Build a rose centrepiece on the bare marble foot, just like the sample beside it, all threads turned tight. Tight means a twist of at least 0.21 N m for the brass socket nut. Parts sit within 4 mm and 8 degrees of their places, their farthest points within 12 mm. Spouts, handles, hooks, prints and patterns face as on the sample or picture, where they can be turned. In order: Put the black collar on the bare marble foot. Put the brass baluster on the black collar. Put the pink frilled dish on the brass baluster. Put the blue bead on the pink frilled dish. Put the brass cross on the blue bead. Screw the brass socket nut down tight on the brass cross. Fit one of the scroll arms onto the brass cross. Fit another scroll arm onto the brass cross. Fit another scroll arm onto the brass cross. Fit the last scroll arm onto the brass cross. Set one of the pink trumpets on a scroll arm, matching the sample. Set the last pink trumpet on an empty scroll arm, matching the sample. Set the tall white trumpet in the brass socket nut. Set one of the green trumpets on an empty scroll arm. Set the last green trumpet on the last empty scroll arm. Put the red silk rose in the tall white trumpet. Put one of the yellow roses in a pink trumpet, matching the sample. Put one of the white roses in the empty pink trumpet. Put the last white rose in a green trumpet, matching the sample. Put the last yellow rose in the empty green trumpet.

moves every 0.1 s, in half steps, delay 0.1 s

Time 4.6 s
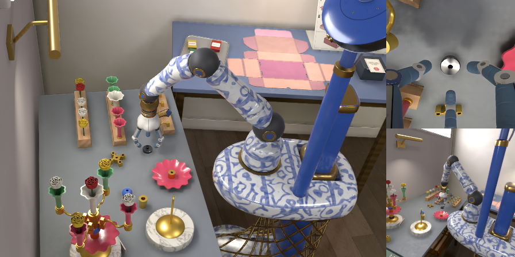C542 R491861617501600499504499400058t500459646i530517646m470517646e532736585

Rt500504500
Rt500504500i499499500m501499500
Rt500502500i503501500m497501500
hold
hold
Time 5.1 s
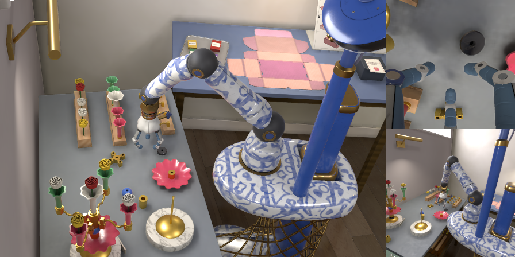C542 R491862617500600500504500400054t500464646i530517646m470517646e532736585

R507492499
R519488497
R539488496
R554492496
R557498496
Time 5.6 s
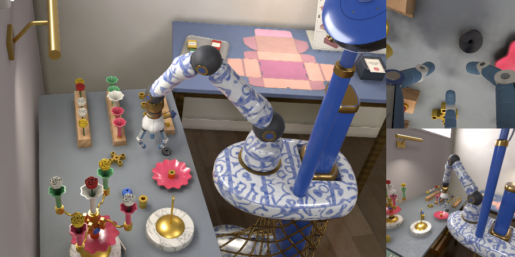C542 R499859617500600500504500400056t500464646i531518646m469518646e536732585

R550502497
R530510498
R513514500
R503510500
hold
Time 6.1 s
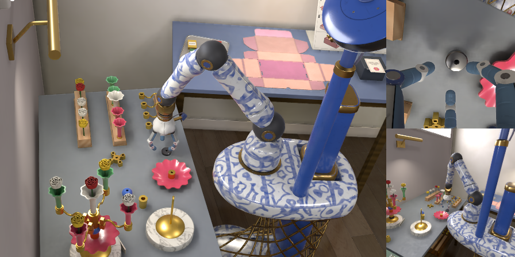C542 R506862616500600500504500400056t500464646i531518646m469518646e538730587

hold
R502500499
R513502500
R523506499
R523514499
R514522498
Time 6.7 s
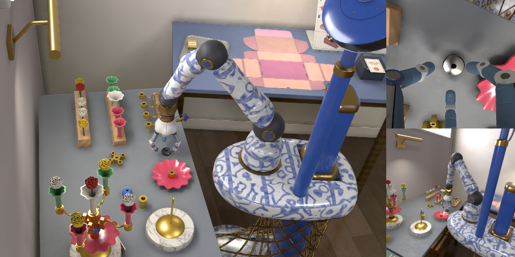C542 R509863616500600500504500400056t500464646i531518646m469518646e539730589

R506528500
R501530502
R500518500
hold
R500500500
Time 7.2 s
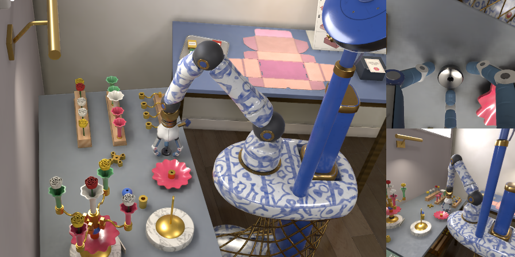C542 R510869616501600500504500400056t500464646i531518646m469518646e536733591

Rt500502500i498499500m502499500
Rt500504500i496498500m504498500
Rt500504500
Rt500504500i497498500
Rt500504500i497498500m503498500
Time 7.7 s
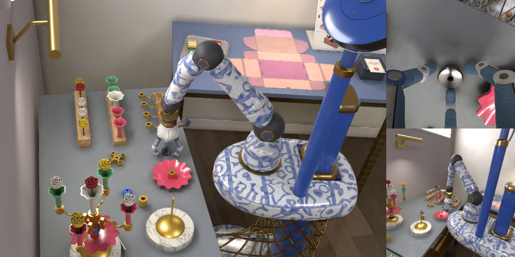C542 R510869616500600500504500400049t500467646i528516646m472516646e536733591

Rt500504500i497498500m503498500
Rt500504500i497498500m503498500
Rt500504500i497498500m503498500
Rt500504500i497498500m503498500
Rt500504500i497498500m503498500
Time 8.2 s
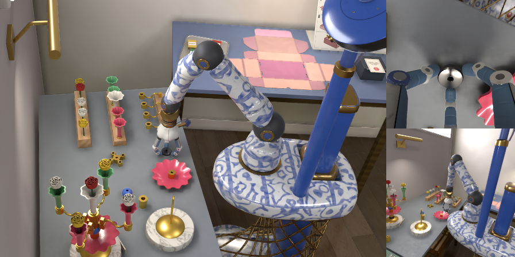C542 R510869616500600500504500400038t500474646i524514646m476514646e536733591

Rt500499500i497498500m503498500
Rt500502499i498499499m502499499
Rt500505498i494497498m506497498
Rt500509497i490495496m510495496
Rt500509497
Ri490494496m510494496
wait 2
R502486499e504492486
R500472494
